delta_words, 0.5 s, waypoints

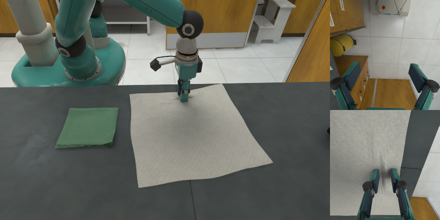R 68 454 557, 0 100 0, -18 0 98, 25. L 16 260 932, 0 100 0, -5 0 100, 96. Camera 1350, 1 69 73, 100 -2 0

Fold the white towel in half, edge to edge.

R right 2 down 4 near 12 tipaway 0 close 17 L right 1
